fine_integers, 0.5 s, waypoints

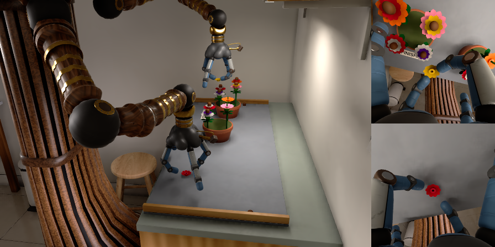R 464 -174 875, 0 0 -100, -89 -45 0, 56, tips 0 -38 169, 146 0 158, 0 38 169, -146 0 158. L 552 346 1060, 2 -6 -100, 89 -45 5, 28, tips 0 23 163, 122 0 174, 0 -24 163, -122 0 174. Base. Camera 631 -1174 1511, -15 90 -41, 99 15 -3
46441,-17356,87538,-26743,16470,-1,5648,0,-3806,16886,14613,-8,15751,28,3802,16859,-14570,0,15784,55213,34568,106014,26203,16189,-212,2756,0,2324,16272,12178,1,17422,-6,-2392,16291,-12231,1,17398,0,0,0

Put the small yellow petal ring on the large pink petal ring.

46444,-17368,87585,-26744,16470,-15,5659,0,-3866,16866,14538,-8,15742,27,3789,16864,-14579,1,15775,56830,22561,107401,26395,16368,-114,1282,0,2061,16126,12189,1,17452,0,-1891,15987,-12172,1,17430,0,-14,-1
